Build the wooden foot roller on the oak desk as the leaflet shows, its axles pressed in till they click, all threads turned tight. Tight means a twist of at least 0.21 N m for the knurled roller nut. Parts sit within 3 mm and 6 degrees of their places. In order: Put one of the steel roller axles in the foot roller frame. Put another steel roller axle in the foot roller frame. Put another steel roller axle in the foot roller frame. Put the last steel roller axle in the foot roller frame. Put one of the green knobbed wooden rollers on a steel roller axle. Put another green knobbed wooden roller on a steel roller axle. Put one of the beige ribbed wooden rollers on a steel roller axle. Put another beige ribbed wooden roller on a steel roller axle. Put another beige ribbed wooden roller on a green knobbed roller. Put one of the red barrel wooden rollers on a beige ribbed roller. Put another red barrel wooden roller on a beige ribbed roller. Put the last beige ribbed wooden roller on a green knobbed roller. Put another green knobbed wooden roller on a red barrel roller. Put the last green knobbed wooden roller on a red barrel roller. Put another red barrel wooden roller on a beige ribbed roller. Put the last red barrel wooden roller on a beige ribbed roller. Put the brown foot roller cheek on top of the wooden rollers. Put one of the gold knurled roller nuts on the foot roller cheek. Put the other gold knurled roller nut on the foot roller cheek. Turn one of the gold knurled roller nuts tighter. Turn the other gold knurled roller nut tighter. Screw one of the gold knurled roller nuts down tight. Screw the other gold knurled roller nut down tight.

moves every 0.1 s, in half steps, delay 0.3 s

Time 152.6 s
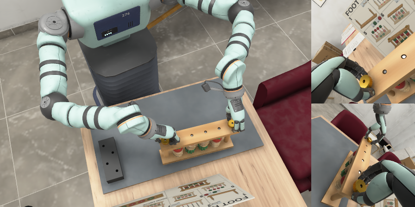C560 R496729351500600501600500508025t512520605i518558606m503558605e409706374 L552730365500600501455499589026t513478605i518438606m504442606e565693457

R498496504498580502500t499515496 L498496502500580500500e534522539
R498496504498604500500i500493498 L498496504500604500500i500509498m500504498
R498496504500608500500m500497499 L498496504500608500500t501490497i500508498m500504499
R498496502500608500500t503514497e469486495 L498496502500610502500t501489497i500509498
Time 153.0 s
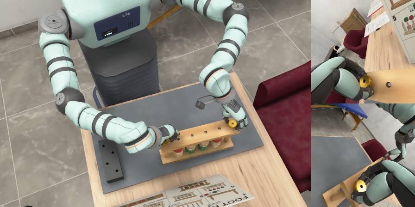C560 R496729350500600501588500548023t512521604i517556605m503557604e418704376 L552729364500600500423500563022t512476604i517440605m503443605e560690451

R500496500500608498500 L498496500500610502500t502488497
R498496500500608498500 L498494500500608500500m501504499
R498496502500608500500t502508498i500496499m500498499 L496494502500608498500t501492498i500505499m501502499
R498496502500610500500t500501500i500499500m500499500 L496496500498610498500t500498500i500501500m500500499
